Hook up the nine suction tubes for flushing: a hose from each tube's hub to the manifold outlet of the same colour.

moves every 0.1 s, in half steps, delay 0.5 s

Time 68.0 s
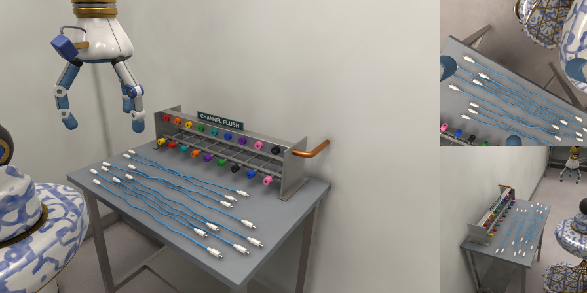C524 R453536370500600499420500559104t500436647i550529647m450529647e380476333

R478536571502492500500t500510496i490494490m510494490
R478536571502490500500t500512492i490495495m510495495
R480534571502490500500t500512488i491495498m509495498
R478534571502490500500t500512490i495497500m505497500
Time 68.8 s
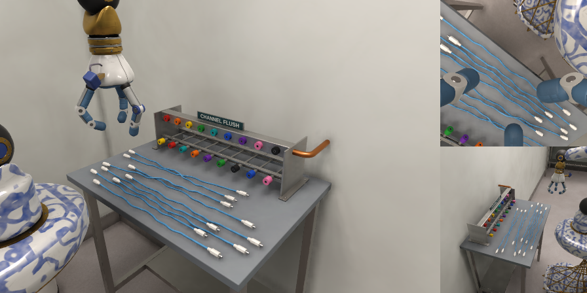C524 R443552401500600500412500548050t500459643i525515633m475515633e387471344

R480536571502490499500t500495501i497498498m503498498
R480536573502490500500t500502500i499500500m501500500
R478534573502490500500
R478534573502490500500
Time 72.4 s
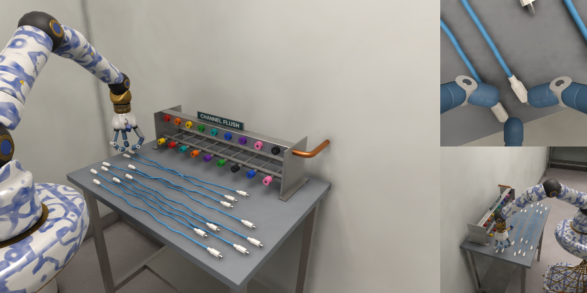C524 R409615510500600500400500507028t500478633i519511632m481511632e389508445

R498526500
R498528501
R500522500
R500512500
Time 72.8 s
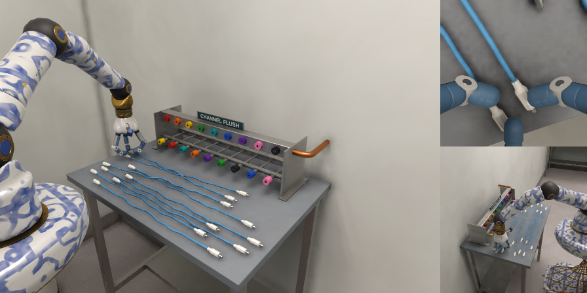C524 R410619511500600500400500508028t500478633i519511632m481511632e390510447

hold
hold
Rt500502501i498499501m502499501
Rt500504501i496498501m504498501
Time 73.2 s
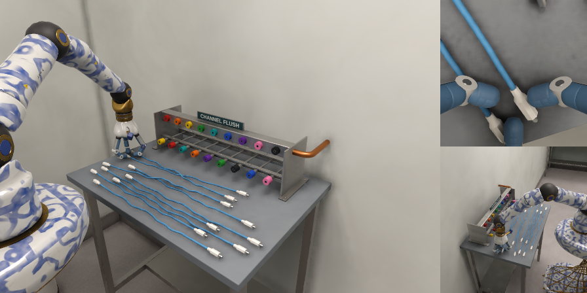C524 R409623511500600500400500508028t500478633i519511632m481511632e390513448

Rt500504500
Rt500504500i496498500m504497500
Rt500504500i496498500m504497500
Ri501500500m499500500
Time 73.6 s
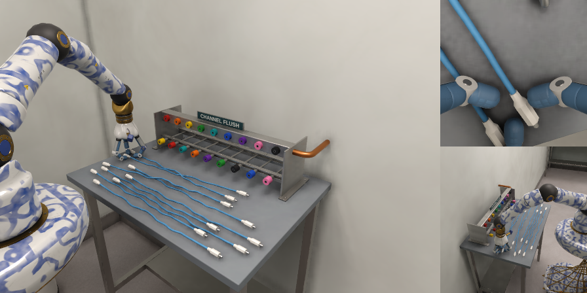C524 R409624511500600500400500508028t500478632i519511632m481511632e390513448

Rt500503500i501501500m499501500
Rt500500499i498499499m502499499
Rt500501499i495497498m505497498
Rt500503498i493495496m507496496
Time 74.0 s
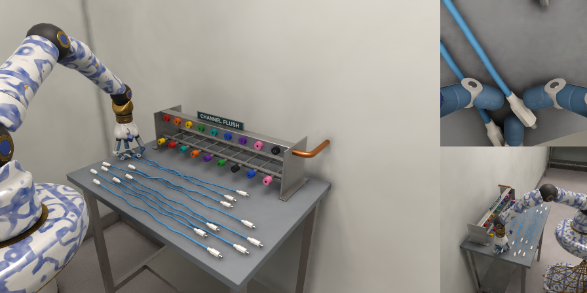C524 R409624511500600500400500508019t500483632i515509632m485509632e390513448

hold
hold
hold
Rt500503498i493496496m507498497
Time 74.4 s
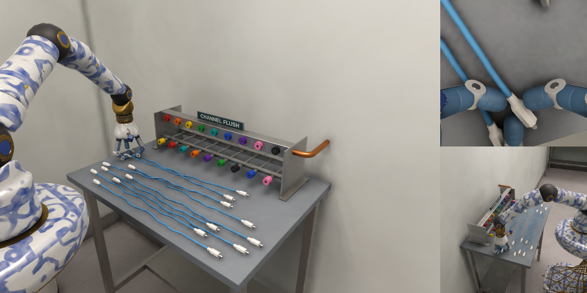C524 R409624511500600500400500508017t500485632i515509632m486508632e390513449

Rt500504498i492496496m507497496
Rm507497496
Rt500504498i491496496m507497496
hold
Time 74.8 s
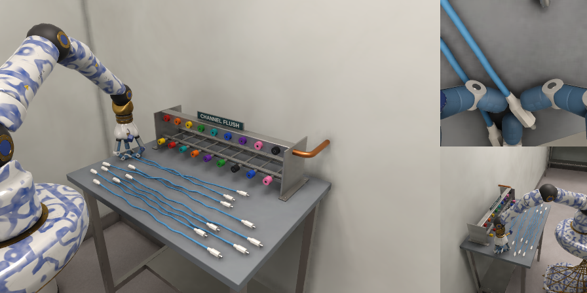C524 R409624511500600500400500508014t500486631i514507631m487506631e390513449

Rt500504498
Rm507499496
R500496500m507499497
R500476498
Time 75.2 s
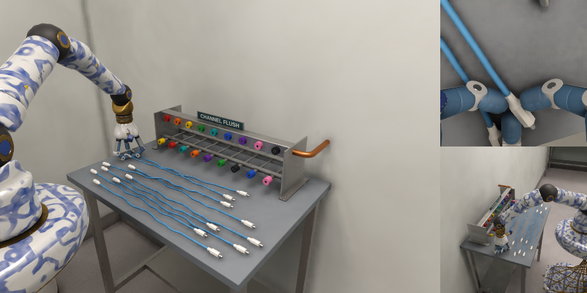C524 R409624511500600500400500508012t500486631i514507631m488505630e390513449

R503454495500504498500
R509436488501516496500m507499497e481458477
R512430484502526492500
R515434483502532490500
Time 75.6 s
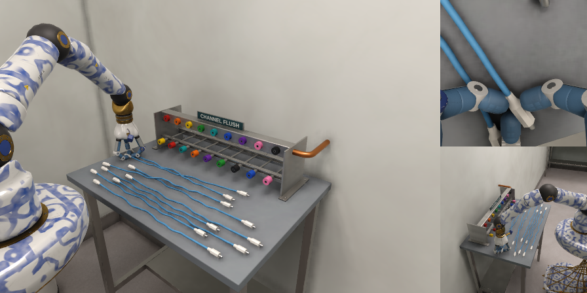C524 R409624511500600500400500508011t500487631i514507632m488504630e390513449

R519442482502536490500t500503499
R524448479502536490500
R529452476502536490500i490495495
R535460476504536491500
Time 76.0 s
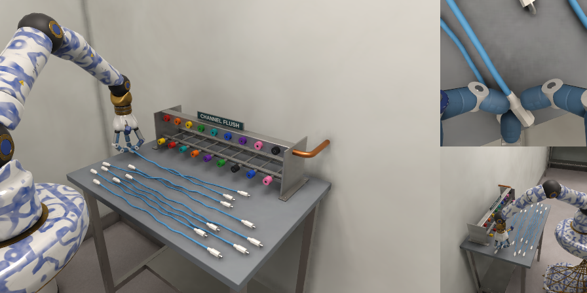C524 R411614510502600501401502516010t500488630i514507632m489504631e388508445

R541466475504536491500t500503498
R548472475504536491500i490495494m507499497
R550478475507536489500e488490489
R552482474507534489500e488492491
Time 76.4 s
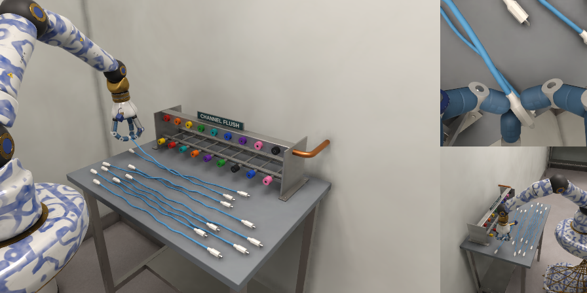C524 R415601505510600502409508541010t500488631i514507632m489503631e384499439

R550486473506534491500
R553486476508536492500
R554488474511536490500
R552488474511534490500
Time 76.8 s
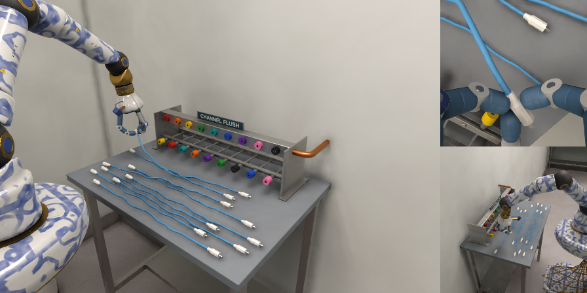C524 R425594500517599503424511565010t500488631i514507633m489503631e382494435

R551488476511534490500
R553490476511534490500
R555492477511534490500
R557494479513534491500e498510508
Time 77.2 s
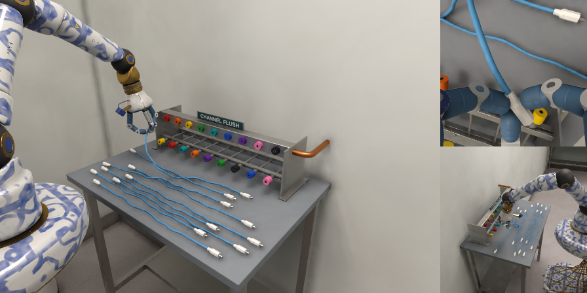C524 R437591494524597503445511583010t500488631i514507633m489503631e381492433

R558498484513534491500
R558502490515534491500
R560512499515532491500
R561524511514528493500
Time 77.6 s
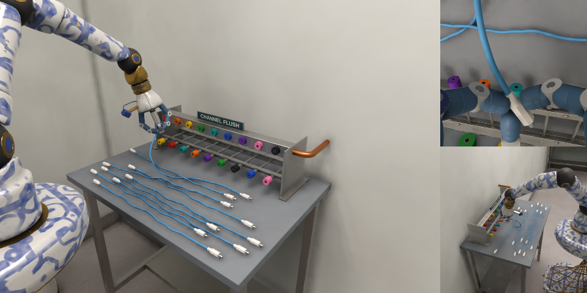C524 R448589489532595504469506595010t500488631i514507633m489503631e381491432

R559528521512524495500
R549522525
R533514523502504499500
R516506512
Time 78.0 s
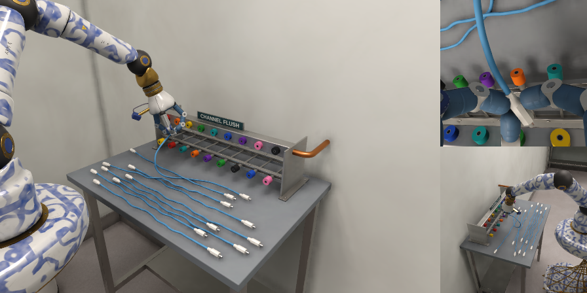C524 R461589486538592505495497600010t500488631i514507633m489503631e382494435

hold
hold
hold
R504498501
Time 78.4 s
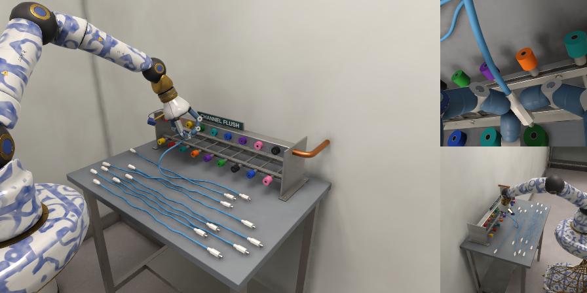C524 R473594490542591505508491599010t500488631i514507633m489503631e388502442

R508494502500500498500
R510492502
R509494504
R507496506
